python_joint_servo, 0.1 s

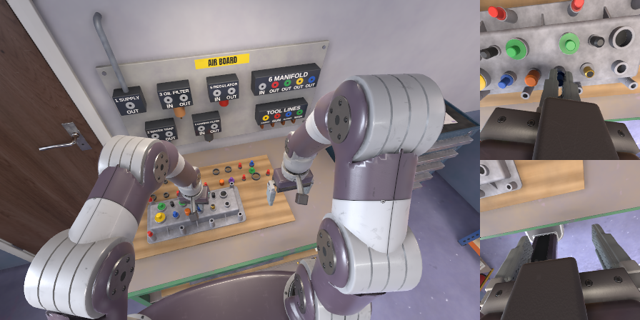R joints 10 6 17 126 0 31 -10, 338 -238 251, 0 0 -100, 0 -100 0, 94. L joints -22 33 37 85 -4 17 10, 455 34 102, 13 -3 -99, -26 -97 0, 11. Torso joints 778. Base. Camera 18 -19 850, 63 -15 -76, -23 -97 0
right.servo_j([0.175, 0.113, 0.301, 2.193, 0.001, 0.535, -0.176])
right.gripper.move(0.094)
left.servo_j([-0.382, 0.579, 0.641, 1.490, -0.065, 0.294, 0.179])
left.gripper.move(0.011)
torso.move(0.778)
base.move(0.000, 0.000, 0.000)

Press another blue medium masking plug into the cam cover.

right.servo_j([0.175, 0.115, 0.301, 2.190, 0.001, 0.536, -0.176])
left.servo_j([-0.383, 0.606, 0.650, 1.475, -0.070, 0.273, 0.185])
left.gripper.move(0.000)
